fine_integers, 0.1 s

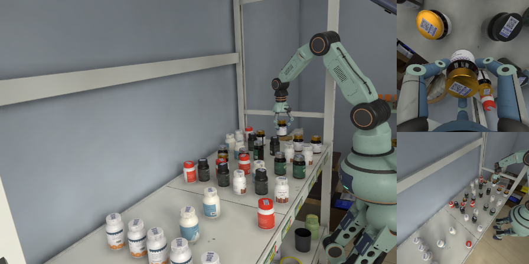R 286 -387 136, -1 0 -100, 98 -18 -1, 52, tips 0 -35 146, 30 17 146, -29 16 146. Base. Camera 588 1271 601, 11 -96 -27, -99 -9 -8
28561,-38706,13578,-24065,-20131,71,5226,0,-3544,14598,2980,1664,14606,-2878,1579,14585,0,0,0

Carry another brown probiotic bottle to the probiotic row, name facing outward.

28562,-38708,9478,-24086,-20135,71,3740,0,-2434,14294,1673,688,14109,-1756,800,14186,4,7,0
